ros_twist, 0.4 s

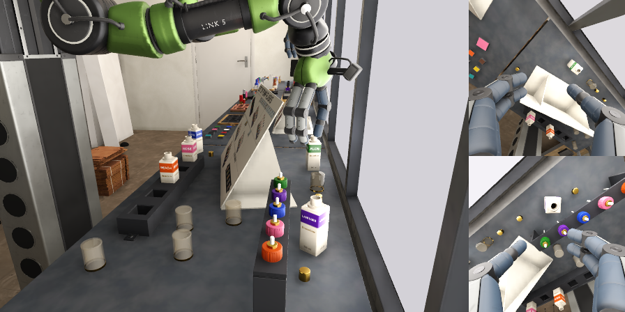R 577 -111 227, -4 -5 -100, -50 -86 6, 58, tips 0 -38 145, 12 37 146, -12 37 147. L 558 439 364, 0 0 -100, 64 -77 0, 57, tips 0 38 145, 12 -36 147, -12 -36 147. Base. Camera 550 -711 377, -18 93 -32, 98 18 -2

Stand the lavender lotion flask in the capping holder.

right_twist: {linear: {x: 0.026, y: -0.067, z: -0.165}, angular: {x: -0.11, y: 0.08, z: -0.15}}
right_gripper: {position: 0.058}
right_thumb: {thumb_x: 0.000, thumb_y: 0.000, thumb_z: 0.000}
right_index: {index_x: 0.000, index_y: 0.000, index_z: 0.000}
right_middle: {middle_x: 0.000, middle_y: 0.000, middle_z: 0.000}
left_twist: {linear: {x: 0.000, y: 0.000, z: 0.000}, angular: {x: 0.00, y: 0.00, z: 0.00}}
left_gripper: {position: 0.058}
left_thumb: {thumb_x: 0.000, thumb_y: 0.000, thumb_z: 0.000}
left_index: {index_x: 0.000, index_y: 0.000, index_z: 0.000}
left_middle: {middle_x: 0.000, middle_y: 0.000, middle_z: 0.000}
cmd_vel: {linear: {x: 0.000, y: 0.000}, angular: {z: 0.000}}
